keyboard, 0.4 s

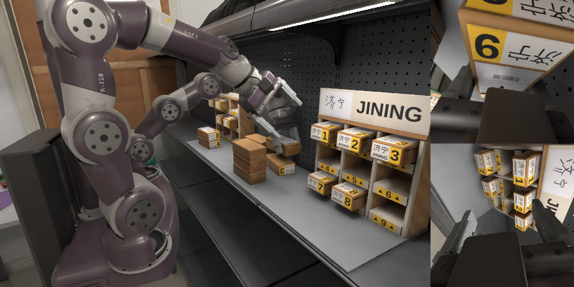R 167 142 612, 69 70 18, 62 -70 36, 91. L 260 325 881, 20 88 -43, 93 -3 37, 73. Base. Camera 423, -2 31 95, 100 6 0

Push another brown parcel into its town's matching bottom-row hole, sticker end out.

R> d36 r20 w53 i8 q11 l13 L> d13 r52 s23 k9 q28 l5 x4
